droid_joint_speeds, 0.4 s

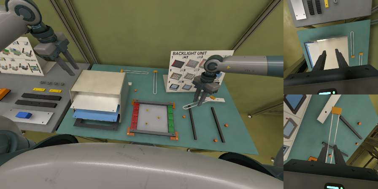R joints 96 53 -117 115 -82 82 121, 449 -327 83, -32 -9 -94, -83 -45 32, 26. L joints 77 71 -58 119 95 -108 -41, 477 419 267, 0 0 -100, 100 0 0, 40. Torso joints 773. Base. Head 6 57. Camera 124 8 634, 54 5 -84, 10 -100 0

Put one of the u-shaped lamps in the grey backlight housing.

[-0.02, -0.26, 0.02, 0.29, -0.31, -0.03, -0.59, 0.84, -0.01, 0.00, 0.00, 0.01, 0.00, 0.01, 0.00, 0.69, 0.003, 0.000, 0.000, 0.000, 0.00, 0.00]
